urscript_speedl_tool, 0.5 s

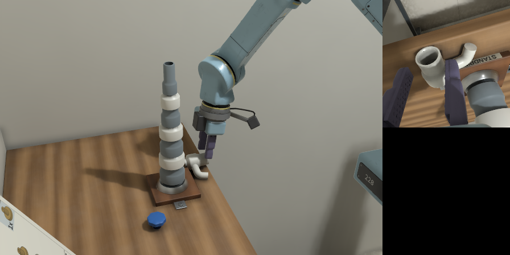R 38 577 835, -14 97 -18, 29 -13 -95, 38. Base. Camera 625, 0 52 85, 100 0 0

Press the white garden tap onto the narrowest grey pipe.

speedl(in_tool([-0.001, -0.008, 0.037, -0.02, 0.02, 0.01]), a=5)
rq_move(193)
set_base([0.000, 0.000, 0.000])
